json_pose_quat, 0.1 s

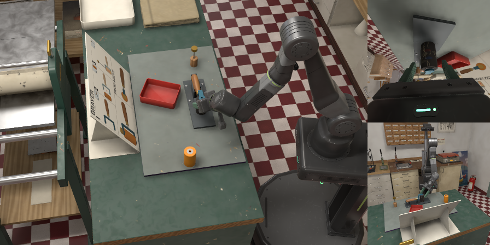R 558 -91 95, 35 -59 -73, 86 51 -1, 68. Base. Camera 534 1076 1492, 5 -60 -80, -99 -10 1
{"arm": {"position": [0.558, -0.091, 0.095], "rotation": [0.318, 0.459, 0.809, -0.184], "gripper": 0.068}, "base": [0.000, 0.000, 0.000]}

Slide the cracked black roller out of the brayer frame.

{"arm": {"position": [0.566, -0.102, 0.080], "rotation": [0.319, 0.458, 0.809, -0.183]}}
